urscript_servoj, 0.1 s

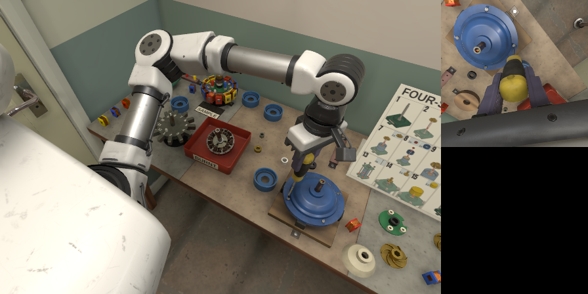R joints -24 112 74 110 63 97 30, 583 -250 1033, -1 0 -100, -86 51 1, 30. Torso joints 575. Base. Camera 199 -266 1499, 54 34 -77, 53 -85 -1
servoj([-0.4274, 1.9610, 1.2911, 1.9184, 1.0997, 1.6853, 0.5283])
rq_move(186)
set_torso([0.575])
set_base([0.000, 0.000, 0.0000])

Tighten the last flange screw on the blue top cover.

servoj([-0.4353, 1.9680, 1.2918, 1.9226, 1.0924, 1.6758, 0.0086])
rq_move(208)
set_base([0.000, 0.000, 0.0001])
